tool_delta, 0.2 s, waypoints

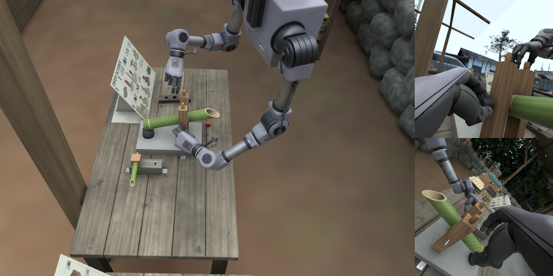R -99 1032 1171, -15 98 -12, 1 -12 -99, 46, tips 15 16 124, 23 77 125, 5 77 125, -11 40 66, -27 38 59. L -60 1148 1009, -21 42 88, 87 50 -3, 15, tips 15 -30 124, 22 -60 125, 5 -60 125, -12 -43 55, -28 -40 51. Base. Camera 1327, 4 76 64, 100 -5 0

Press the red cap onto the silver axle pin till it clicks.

R514462466501493494491t500504499i500497500m500497500r500500500l500500500 L499501501500500500486t506458478i498522490m500521488r500500500l500500500 B500500500
